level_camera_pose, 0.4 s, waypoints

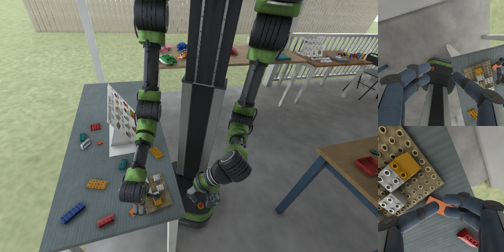R -148 839 392, -1 100 -7, -11 -8 -99, 6, tips 0 -11 130, 12 11 131, -12 11 131. L 103 658 344, 0 100 0, -100 0 6, 37, tips 0 28 145, 12 -27 147, -12 -27 147. Base. Camera 879, 5 65 76, 100 -8 0
R463710348499600493489492401006t500500500i500500500m500500500 L526664336500600500400500506037t500500500i500500500m500500500 B500500500

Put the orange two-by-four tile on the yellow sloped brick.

R463709348499600493477493403000t500507498i500493498m500493498 Lt500500501
